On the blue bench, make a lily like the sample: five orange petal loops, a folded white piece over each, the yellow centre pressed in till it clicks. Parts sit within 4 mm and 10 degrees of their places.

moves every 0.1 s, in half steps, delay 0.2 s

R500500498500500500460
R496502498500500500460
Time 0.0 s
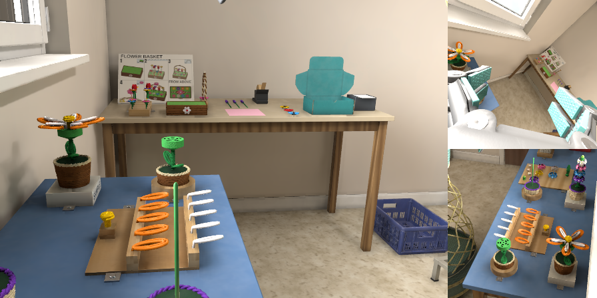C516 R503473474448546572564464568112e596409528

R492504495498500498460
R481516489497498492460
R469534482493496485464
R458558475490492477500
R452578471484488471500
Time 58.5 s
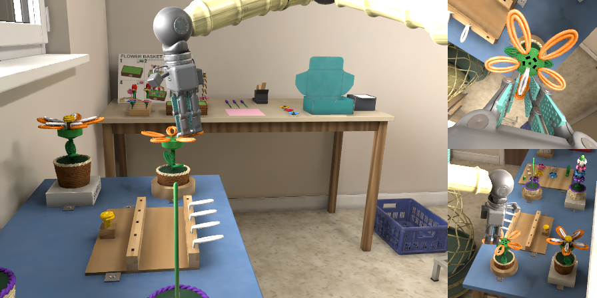C516 R478552486515599505457502590021e567462545

R500494500
R502486494
R505476486500502500500
R508472469500504502513
R514472443500506502500
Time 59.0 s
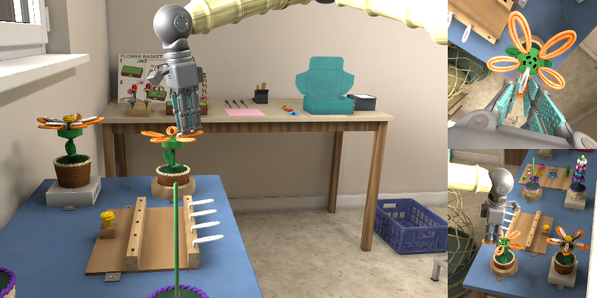C516 R479548485515599505458502591017e568461544

R522480417500512502500
R528492394500516502500
R530512384500520502500
R530532382500522504500e452498467
R528552394498522504500
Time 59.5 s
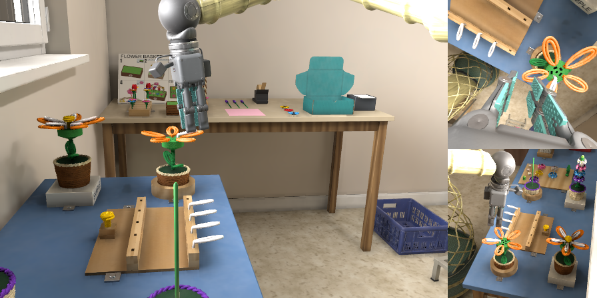C516 R484546463513599504469500595030e562455539

R522570411498520504500
R517578433498516502500
R511580457500512502500
R508568476500508502500
R503550490
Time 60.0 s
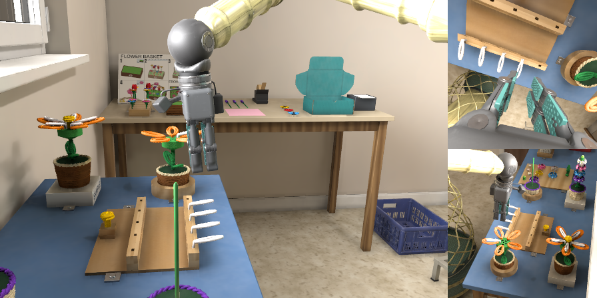C516 R490566441510599502485499599030e548459530

R502534496
R500518500
R500508500
hold
hold
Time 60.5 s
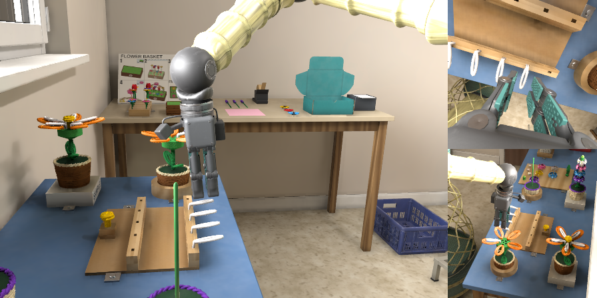C516 R490572440510600502486500599030e545462528

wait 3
R500506498498500500489
R502512498
R502518500
R500520500
R500518500
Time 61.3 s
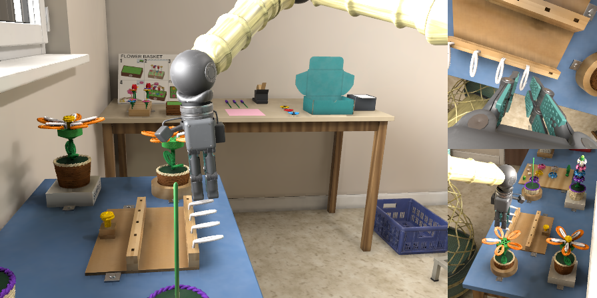C516 R490574440510600501486501599019e545463528

R500514498
hold
R500502500
R500500500500500500481
hold
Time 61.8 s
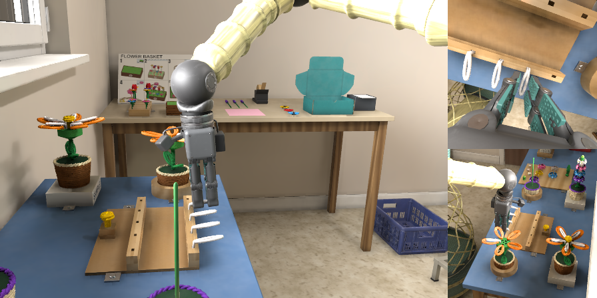C516 R490578440510600501486501599019e544465528

hold
hold
hold
hold
R500496500
R500492500
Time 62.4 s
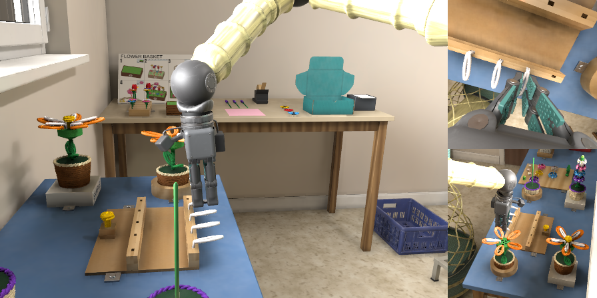C516 R490578440510600501486501599011e544465528

R502484500
R502472500500502500500e511494509
R500454502500506500500
R498438506500512498500
R493422514500524498500
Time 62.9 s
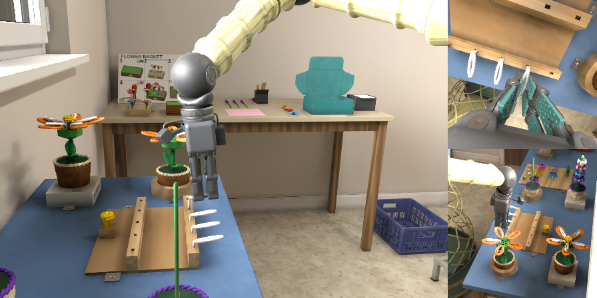C516 R490572441510600500488501599011e547463530

R490412525500536498500
R485406541500546496500
R478410555500554494500
R471424566498560494500
R467440576498560496500e548494531
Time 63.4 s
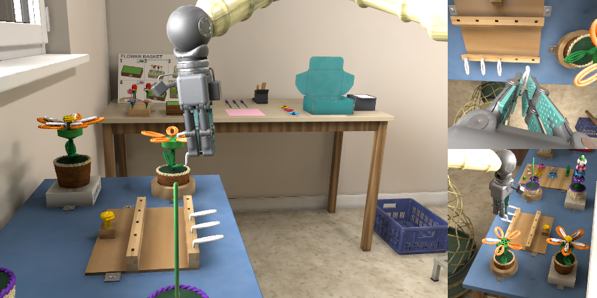C516 R487549449512599496524501597011e558453535

R466466584500554496500e540506529
R464488586500550498500
R469510570500540498500
R476524550500528498500
R488532529502516500500
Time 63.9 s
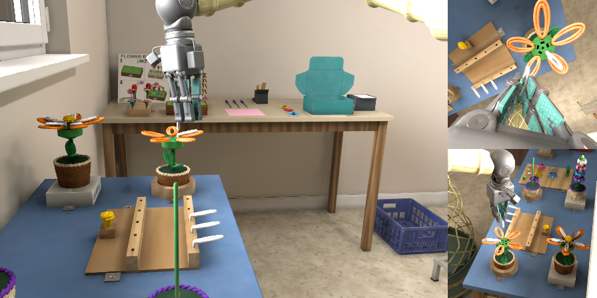C516 R477542472511599489568501573011e568454542

R495530514502508500500
R498518504
R498510500
hold
hold
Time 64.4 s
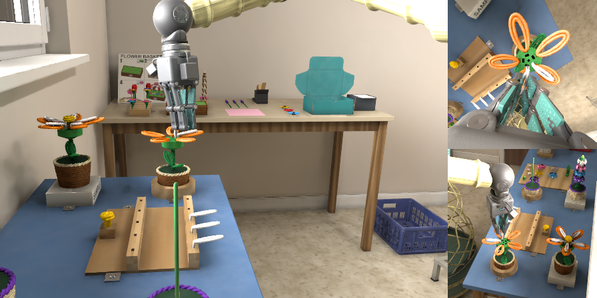C516 R476548475511599489572500569011e567456543

hold
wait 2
R502500498500500502500
R502500496500500506500
R502502496500500506500
R502506496
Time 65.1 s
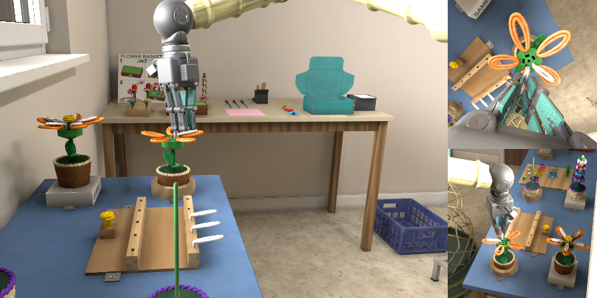C516 R476548475509599489572501569011e568457543

R500510498
R500510500
R500510500
R500508498
R500508498
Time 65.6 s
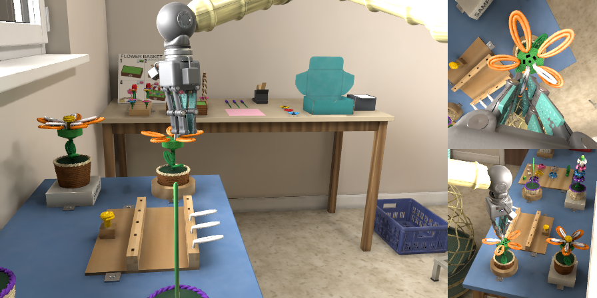C516 R476550475508599489572502569011e568457544

R500508498
hold
hold
hold
hold
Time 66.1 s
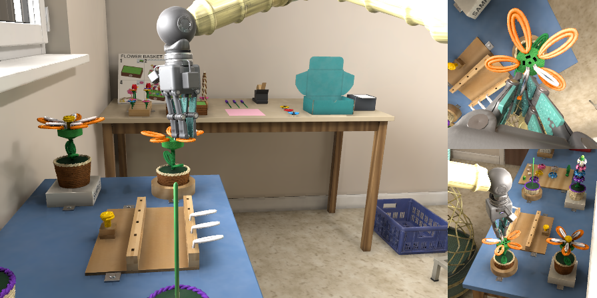C516 R476552475508599489572502569011e568458543

hold
hold
hold
R500498498500500500510
R500498498500500500507
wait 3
R502494498
R502486494
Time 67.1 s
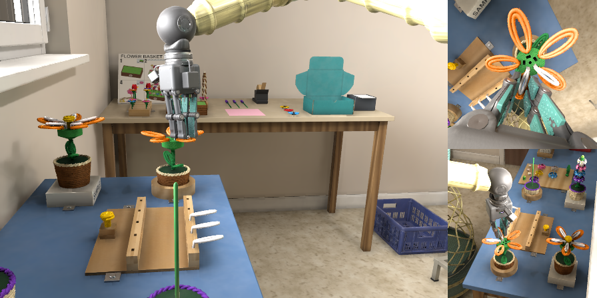C516 R476552474508599489572502569018e568458543

R505476486500496502500
R510474467500486500512
R520476443502476500500
R526486418502464500500
R533500400502450502500e456490467
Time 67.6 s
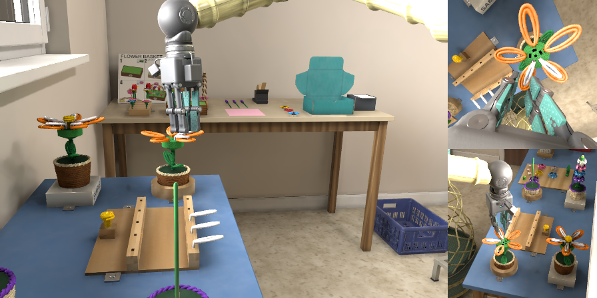C516 R479547468508599490565502576030e567455542

R536518392502442502500e445496460
R536536394502438502500e435504453
R533550400502438502500
R530562410502442502500
R523568425500450502500
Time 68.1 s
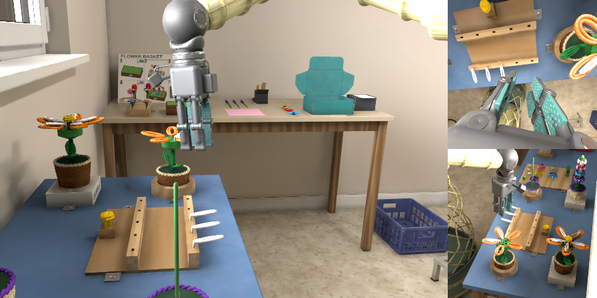C516 R488553441510599497518501598030e552454531

R518572445500462500500
R511564465500476500500
R507550480500488502500
R503530492
R502516498
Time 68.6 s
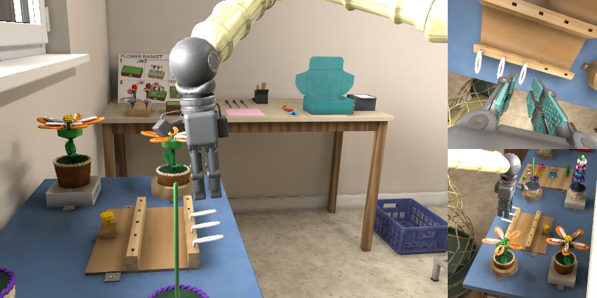C516 R492570427510600502487500599030e539459520

R500508500
hold
hold
hold
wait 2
R500506500498500498489
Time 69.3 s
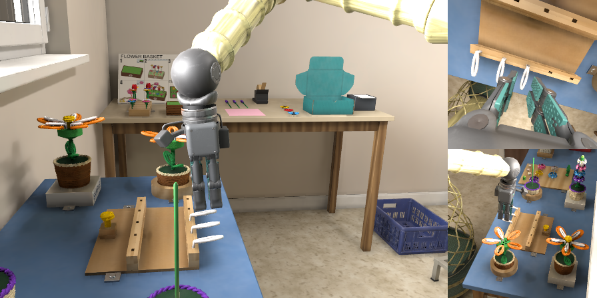C516 R492572427509600501487500599030e538460520

R500514502
R500520502
R500520500e494518500
R500518498
R500514500
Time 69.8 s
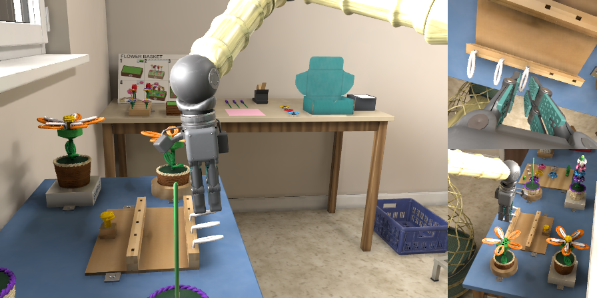C516 R492577427510599500487501599019e537463520

R500506500500498500500
hold
hold
R500500498500500500481
hold
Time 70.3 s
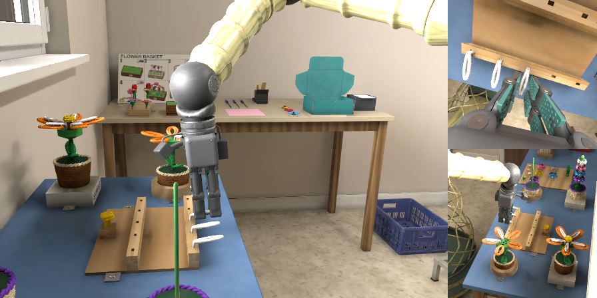C516 R492578427511599500486501599019e537464520

hold
hold
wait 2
R500496500
R500492500
R502482500
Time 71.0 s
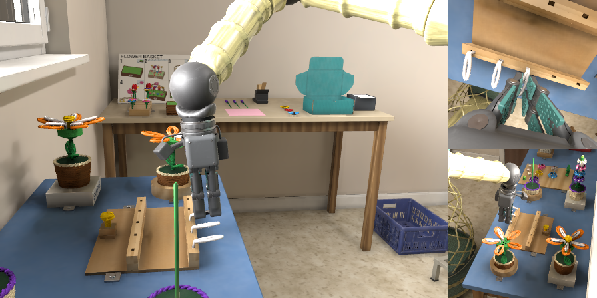C516 R492578427511599500486501599011e537464520

R500472502
R497456512500494500500
R492444524500486500500
R485430541500474498500
R478424557502460498500
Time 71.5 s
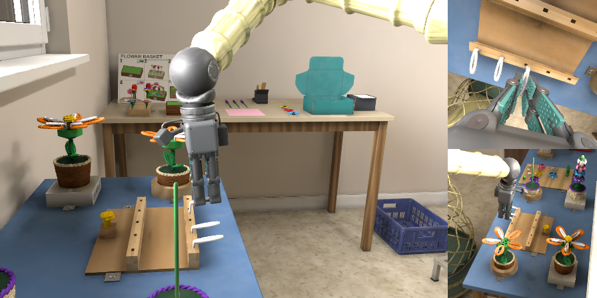C516 R491567431510599501479501598011e541460523

R473424570502448498500
R472430578502440498500
R468436584502436498500e544494535
R468442586504432500500e540500531
R466450588504430500500
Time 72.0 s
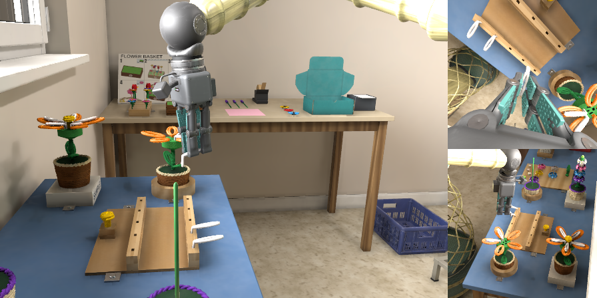C516 R484549449510599506437502578011e553455532

R465456592504430500500
R463464596504432500500
R461474597504432500500
R461492595504438500500
R464510590504446500500
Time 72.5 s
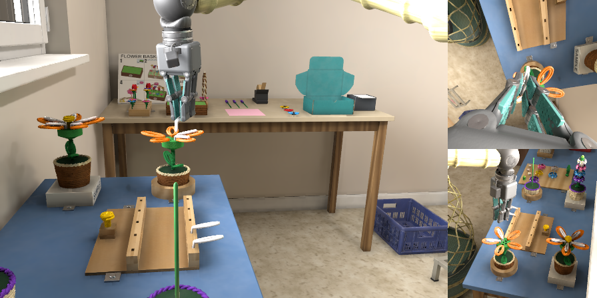C516 R473538477503599513402501519011e564456540

R471528572504456502500
R480538553502468502500
R488540531502480502500
R493532512502490502500
R498522502502496500500
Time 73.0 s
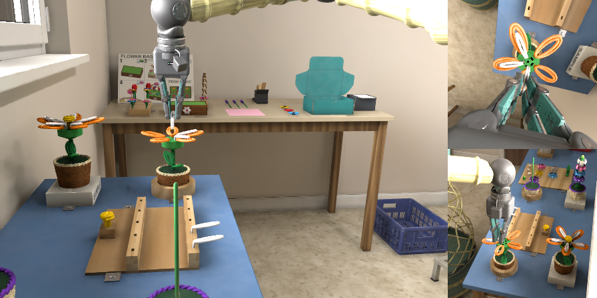C516 R467546492498599515401500488011e568461545

R502510498
R502504498
hold
hold
hold
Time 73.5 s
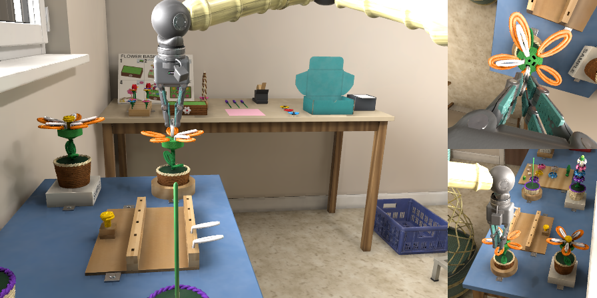C516 R468548492498599515401500487011e568462545

hold
R500498498498498498500
R498500498496498496500
R498502500494498496500
R500504500
R500506500
R500508498
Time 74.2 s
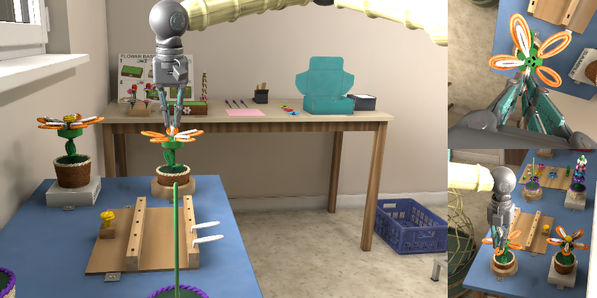C516 R467548492501599513401503486011e567463545

R500510498
R500510498e498510502
R502512498
R500500500
hold
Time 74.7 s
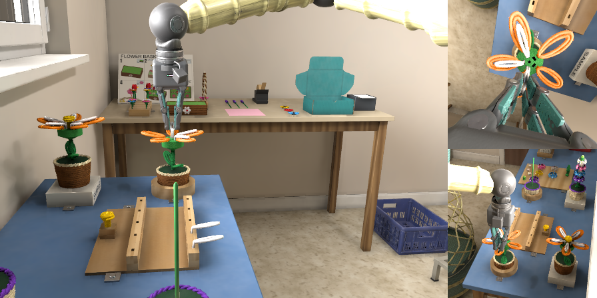C516 R467550492501599512401502486011e567464545

R500492498
hold
hold
hold
hold
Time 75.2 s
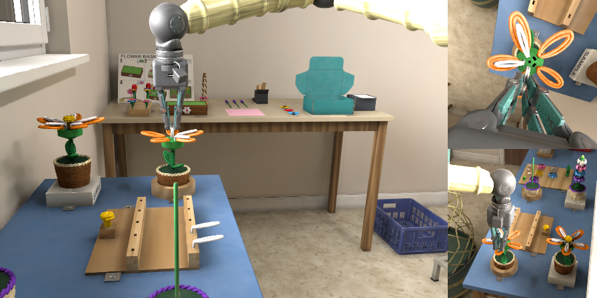C516 R467550492501599513401502486011e567464545

hold
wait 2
R502498496502500498500
R502500496
R500506498
R500510498
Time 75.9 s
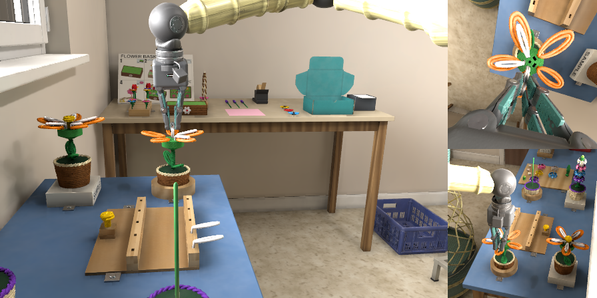C516 R467550492501599513401503486011e567464545

R500512498
R500508498
hold
hold
hold
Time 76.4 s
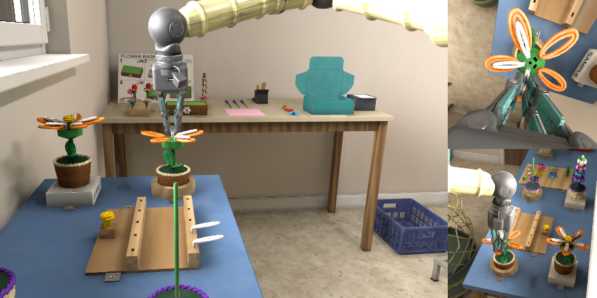C516 R467552492501599514401503486011e566465545

R500498498500500500510
R500498498500500500507
hold
hold
R500498500
R500494500
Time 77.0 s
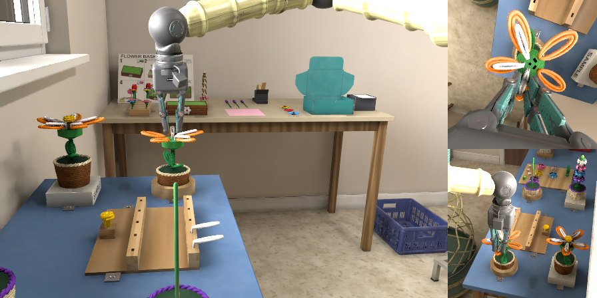C516 R467552492501599513401503486018e566464545

R502484494
R505474484500504500500
R513470463500514500512
R523472437498526500500
R530480412498540500500
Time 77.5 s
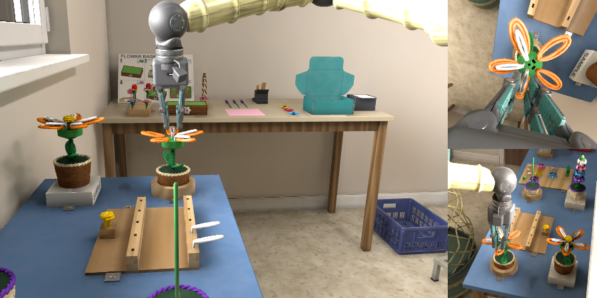C516 R469547489502599513401503490020e566462544

R536490394498554500500
R540502385498564500500
R540510383498568500500
R540516385498572500500
R538520386498574502500
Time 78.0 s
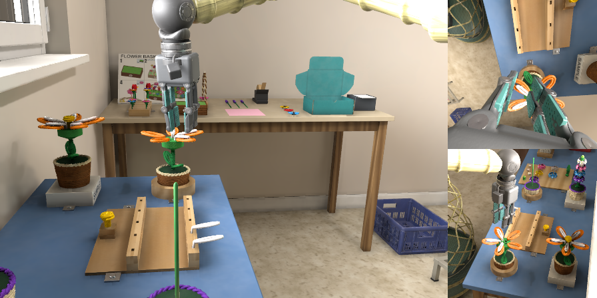C516 R478546461507599510408502540030e557456536

R538528386500574502500e451494456
R538534388498572500500e447496450
R538544390498570500500e446496446
R535552396498564500500e444500442
R530560410498554502500e448510446
